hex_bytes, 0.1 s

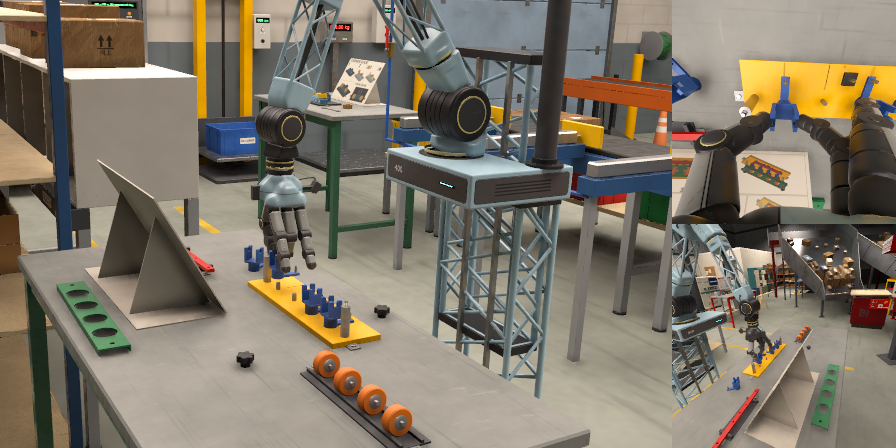R -111 542 1773, -1 100 0, 48 0 -88, 31, tips 0 -28 176, 30 102 174, 0 26 178, -30 101 174. Base. Camera 645, 1 26 97, 100 -3 0

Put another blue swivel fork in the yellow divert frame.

800800800800800800E5B800800800800800800800800800800800800800800800
